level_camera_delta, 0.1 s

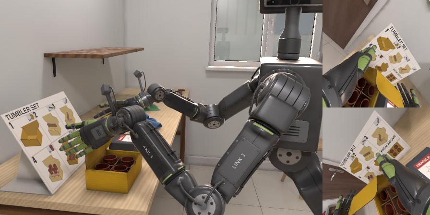R -202 294 1051, -55 24 -80, -69 40 60, 30, tips 56 103 74, 27 143 96, 4 154 102, -18 145 98, -40 125 83. L -228 294 910, -27 24 93, 84 -42 35, 30, tips 56 -104 74, 27 -144 97, 4 -153 102, -17 -145 97, -39 -124 85. Base. Camera 507, 0 24 97, 100 -1 0

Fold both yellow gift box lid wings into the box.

R520503487498500503501t500500500m500500499r500500500l500497504 L523503507502500503499t499500500i500501500m500500500r500500500l499500499 B500500500
